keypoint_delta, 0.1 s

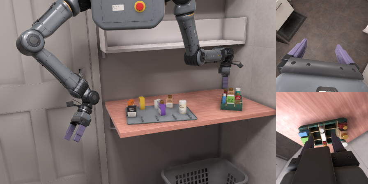R 556 400 1613, 0 100 0, 35 0 94, 59. L -322 483 1062, -37 74 -56, -62 26 74, 94. Base. Camera 536, -1 25 97, 100 4 0

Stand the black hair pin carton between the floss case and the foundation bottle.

R489499502501499496503501495 L500500500 B500500500
